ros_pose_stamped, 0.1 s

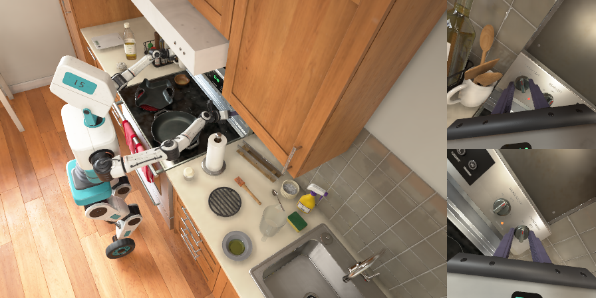R 863 -82 180, 96 9 -25, 25 -68 69, 40. L 799 559 179, 96 9 -25, 24 -68 69, 40. Base. Camera 56 -1146 1473, 36 51 -78, 89 -45 11
right_pose: {position: {x: 0.8631, y: -0.0824, z: 0.1797}, orientation: {x: 0.714, y: 0.341, z: 0.575, w: 0.208}}
right_gripper: {position: 0.0399}
left_pose: {position: {x: 0.7986, y: 0.5588, z: 0.1786}, orientation: {x: 0.714, y: 0.340, z: 0.575, w: 0.209}}
left_gripper: {position: 0.0398}
base: {forward: 0.0000, left: 0.0000, turn_left: 0.000}

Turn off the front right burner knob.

right_pose: {position: {x: 0.8633, y: -0.0826, z: 0.1795}, orientation: {x: 0.714, y: 0.341, z: 0.575, w: 0.208}}
right_gripper: {position: 0.0000}
left_pose: {position: {x: 0.7994, y: 0.5588, z: 0.1785}, orientation: {x: 0.714, y: 0.340, z: 0.575, w: 0.210}}
left_gripper: {position: 0.0000}
base: {forward: 0.0001, left: 0.0000, turn_left: 0.000}
